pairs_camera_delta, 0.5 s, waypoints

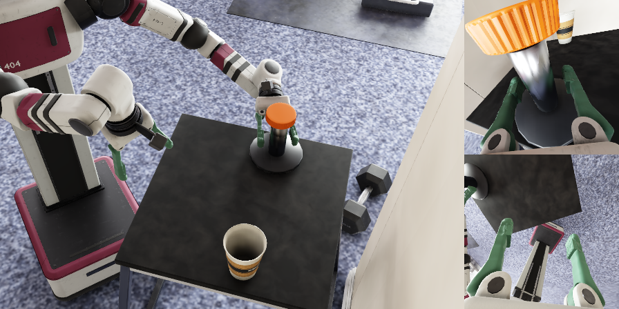R -177 5 1070, 15 55 82, -78 58 -24, 96. L 116 -38 1358, 9 87 -49, -100 6 -8, 71. Camera 1857, 2 -64 -77

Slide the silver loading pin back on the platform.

R: position x=-1 y=+0 z=+0 rotation rx=+0.0 ry=+0.1 rz=+0.0 | L: position x=-1 y=-2 z=+3 rotation rx=-0.1 ry=+0.2 rz=+0.2 grip=-9
